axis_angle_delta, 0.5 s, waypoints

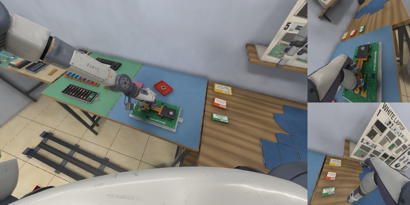R 410 -451 366, 0 0 -100, 62 -79 0, 96, tips 15 -12 123, 21 106 124, 4 106 125, -13 107 122, -28 104 102. L 455 -7 60, 0 1 -100, -19 98 1, 10, tips 15 -29 124, 15 -65 125, 6 -44 74, -10 -40 66, -21 -39 59. Base. Head -5 54. Camera 122 -8 564, 59 -5 -81, -9 -100 0

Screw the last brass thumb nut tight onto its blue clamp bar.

right position: 0.0 0.1 0.0; rotation: -0.96 0.15 0.25 0.1
left position: 0.0 0.0 0.0; rotation: -0.01 -0.01 1.00 28.1; gripper: 1.0; thumb: 0.0 0.0 0.0; index: 0.0 0.0 0.0; middle: 0.0 0.0 -0.1; ring: 0.0 0.0 -0.1; little: 0.1 0.0 -0.1
base: 0.0 0.0 0.0
